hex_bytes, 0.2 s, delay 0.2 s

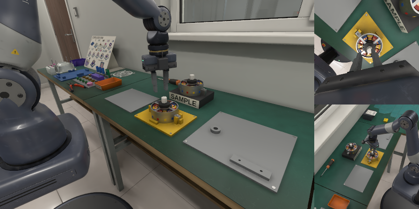R 1 215 559, 0 100 0, 95 0 32, 30. Base. Camera 343, -2 45 89, 100 6 0

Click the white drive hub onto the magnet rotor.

97760C6FB7FE80A84AA3C800800800
